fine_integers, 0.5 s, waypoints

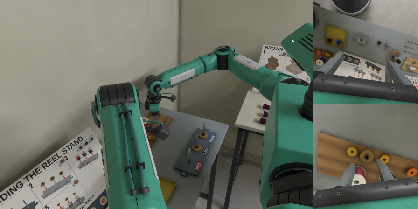R 634 -278 881, 0 1 -100, -38 93 0, 55. L 464 286 1168, 0 0 -100, 0 100 0, 110. Base. Camera 228 643 1644, 33 -77 -55, -93 -37 -3
63439,-27806,88057,-6046,30782,75,5506,46445,28552,116844,4,-31397,9,11000,0,0,0

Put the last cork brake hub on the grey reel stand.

63439,-27708,87985,3059,31250,26,5506,46433,28545,116846,2,-31406,5,11000,2,0,-2
